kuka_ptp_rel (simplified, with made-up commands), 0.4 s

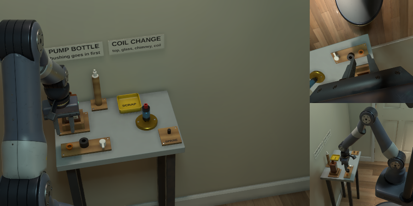R joints -3 39 98 0 42 -13, 470 25 105, 0 0 -100, -28 96 0, 35. Torso joints 543. Base. Camera -640 -400 1245, 74 8 -67, 9 -100 -2

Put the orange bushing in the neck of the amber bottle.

PTP_REL {A1 0.21, A2 5.77, A3 -0.36, A4 -0.05, A5 -5.30, A6 0.34}
